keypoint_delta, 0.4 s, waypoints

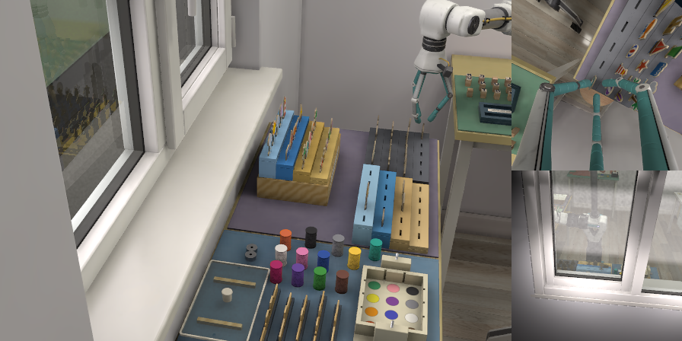R 462 870 1623, 0 100 -1, -98 0 22, 27, tips 0 -20 200, 17 9 199, -17 10 200. Base. Camera 937, 0 54 84, 100 0 0

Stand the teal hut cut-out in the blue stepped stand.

R502532507504500501496500503t500500500i500500500m500500500 B500500500
